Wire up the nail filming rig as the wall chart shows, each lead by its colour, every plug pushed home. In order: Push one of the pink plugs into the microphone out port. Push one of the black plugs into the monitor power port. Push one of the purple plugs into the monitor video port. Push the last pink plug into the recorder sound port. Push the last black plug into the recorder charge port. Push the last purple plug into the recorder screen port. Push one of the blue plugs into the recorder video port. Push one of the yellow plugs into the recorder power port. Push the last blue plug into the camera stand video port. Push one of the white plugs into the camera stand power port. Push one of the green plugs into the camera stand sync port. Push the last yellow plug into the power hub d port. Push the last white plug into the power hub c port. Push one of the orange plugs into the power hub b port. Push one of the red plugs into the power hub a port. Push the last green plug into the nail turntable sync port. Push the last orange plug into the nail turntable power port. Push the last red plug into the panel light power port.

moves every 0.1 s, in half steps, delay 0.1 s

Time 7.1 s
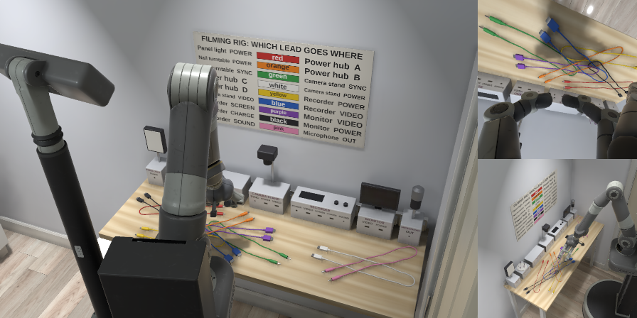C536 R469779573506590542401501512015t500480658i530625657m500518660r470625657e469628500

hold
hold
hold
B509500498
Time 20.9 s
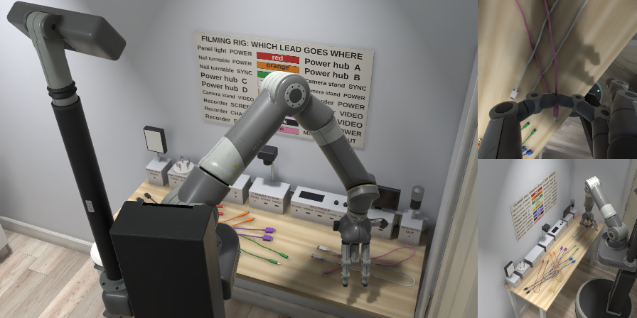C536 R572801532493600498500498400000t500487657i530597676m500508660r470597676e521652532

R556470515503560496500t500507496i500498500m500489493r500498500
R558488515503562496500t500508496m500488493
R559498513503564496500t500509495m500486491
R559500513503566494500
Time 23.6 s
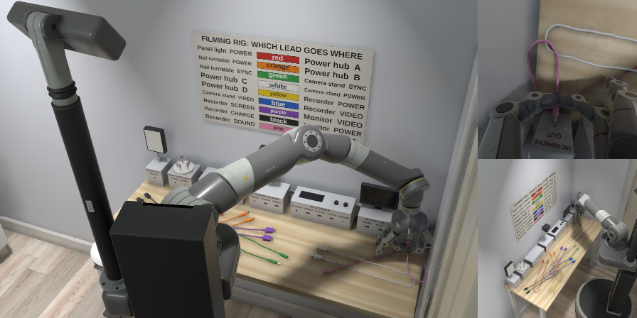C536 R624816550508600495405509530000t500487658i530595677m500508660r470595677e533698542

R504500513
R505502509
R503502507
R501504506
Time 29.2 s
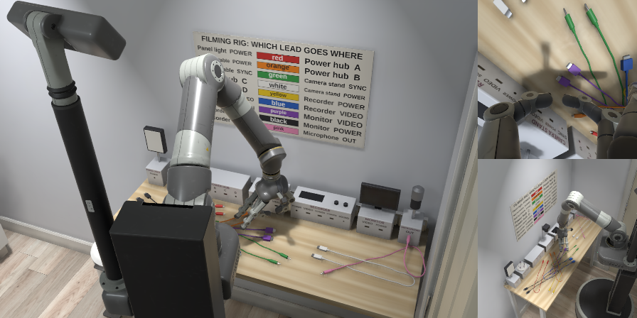C536 R506804591501600504407503462015t500480657i530625657m500518660r470624658e461650560

R370500543501478504500
R370500543499478504500
R370500543499478504500
R370500543501478504500
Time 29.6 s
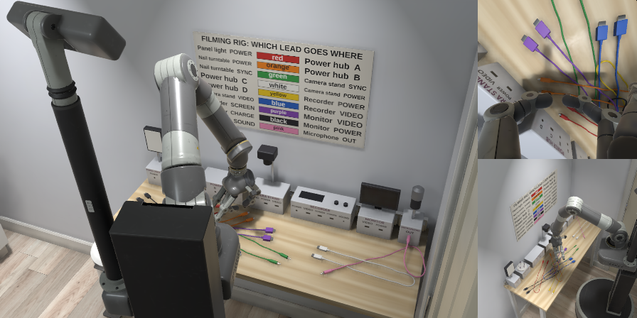C536 R480804600499600504414501449015t500480657i530625657m500518660r470624658e447650560

R370500543501478504500e437510490
R370500543499478504500e437514490
R368500542499478504500e435518490
R368502542502478502500e437524490
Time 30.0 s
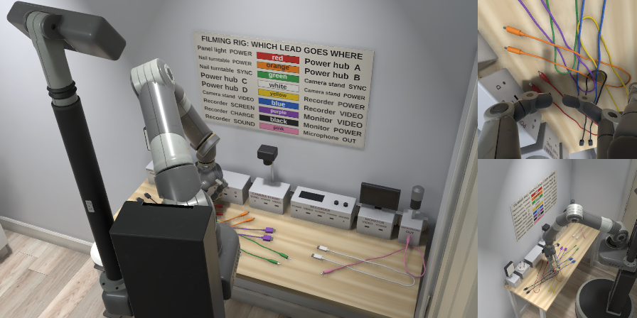C536 R451804609496600504424499435015t500480657i530625657m500518660r470624658e432653558

R372508543502478502500
R372516543501480504500
R377524540499480504500
R392528534499482504500
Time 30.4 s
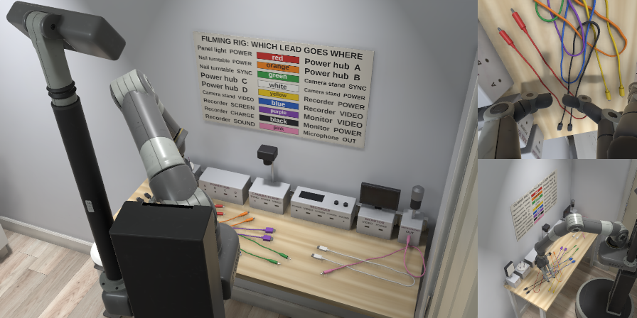C536 R419807620493600503437498422015t500480657i530625657m500518660r470624658e415663556

R411530529501484504500
R440524521502490502500
R466516513502494502500
R485506506
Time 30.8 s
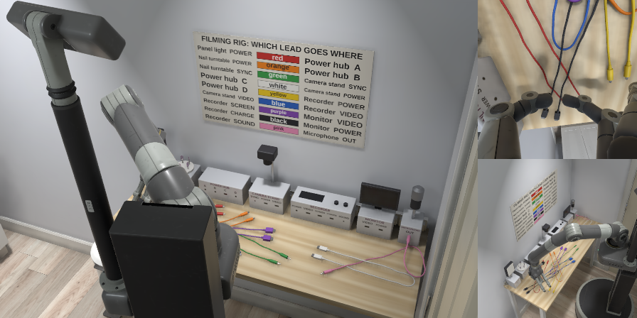C536 R402813626492600501446497416015t500480657i530625657m500518660r470624658e409673557

R496502501
hold
hold
hold
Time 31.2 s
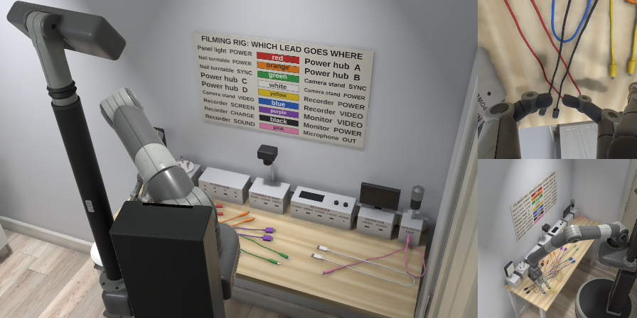C536 R400814627491600502446497416015t500480657i530625657m500518660r470624658e409673557

hold
hold
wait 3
R485498506500510500500
R468498511500522500500
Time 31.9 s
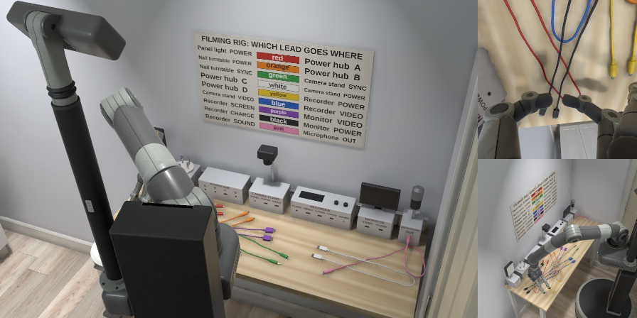C536 R400813627491600502445497416015t500480657i530625657m500518660r470624658e409673558

R451504517500530500500
R444512522500534500500
R457530520500526500500
R473548516500512500500
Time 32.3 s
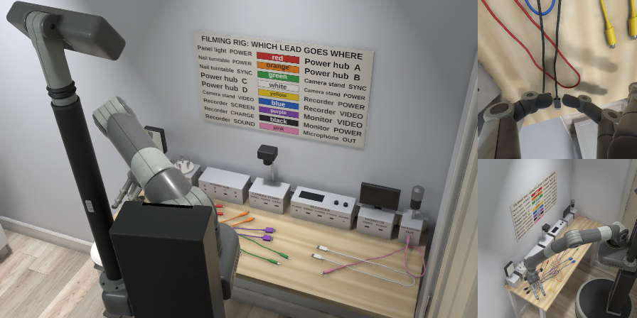C536 R389815631491600504428496431015t500480657i530625657m500518660r470624658e403679556

R486546512
R490534511e506532511
R493518509
R497508508t500504500m500496500
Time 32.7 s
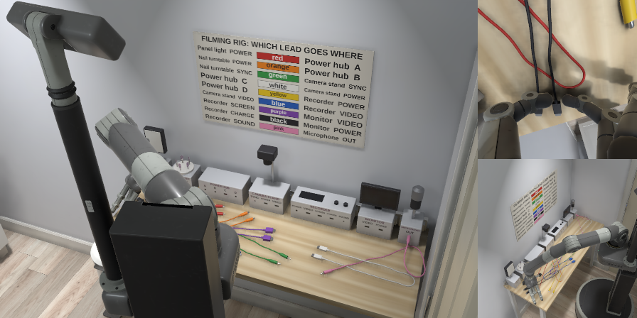C536 R386824634492600504426496433015t500480657i530625657m500518660r470624658e402689558

Rt500504501m500495500
Rm500495500
R498502500t500503501m500495500
Rt500503500m500495500
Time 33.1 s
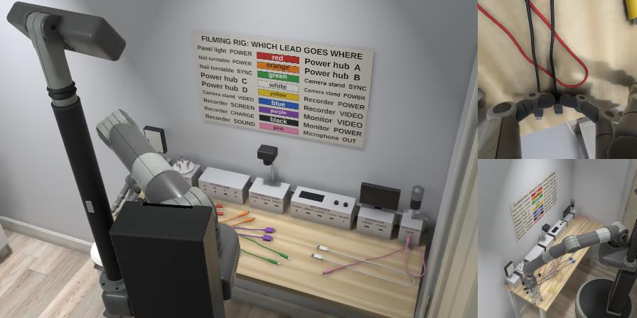C536 R386824635492600504426497433007t500484658i530625657m500514660r470624658e402690558

Rt500504500m500495500
Rt500504500m500495500
Rt500504500m500495500
Rt500501499i500500501m500497498
